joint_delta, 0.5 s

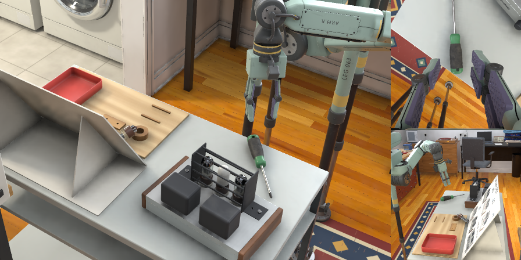R joints -79 112 56 137 65 96 -98, 536 29 141, 20 13 -97, 54 -84 0, 46. Torso joints 608. Base. Camera 1631 356 1037, -69 -32 -65, -45 89 4

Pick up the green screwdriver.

R503493570543554457448500 T499 B500500500
